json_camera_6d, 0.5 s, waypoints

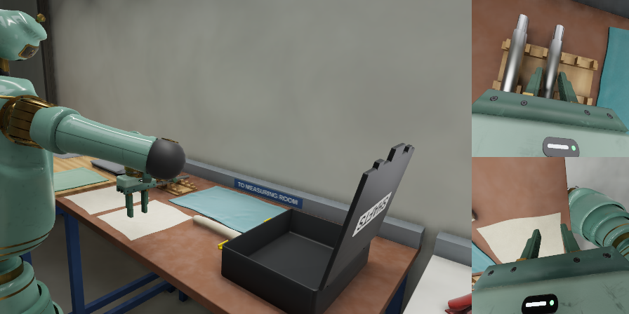R -309 170 1009, -5 97 23, -64 15 -75, 40. L -296 101 1482, 33 70 63, 76 20 -62, 32. Base. Camera 509, 4 -97 -24
{"right": {"position": [-0.309, 0.170, 1.009], "rotation": [0.766, 0.186, -0.615, -0.641, 0.148, -0.753], "gripper": 0.040}, "left": {"position": [-0.296, 0.101, 1.482], "rotation": [0.559, -0.681, 0.472, 0.762, 0.199, -0.616], "gripper": 0.032}, "base": [0.000, 0.000, 0.000]}

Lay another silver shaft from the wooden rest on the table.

{"right": {"position": [-0.309, 0.170, 1.009], "rotation": [0.766, 0.181, -0.616, -0.641, 0.145, -0.754], "gripper": 0.040}, "left": {"position": [-0.296, 0.105, 1.485], "rotation": [0.563, -0.679, 0.471, 0.760, 0.201, -0.618], "gripper": 0.032}, "base": [0.000, 0.001, 0.000]}
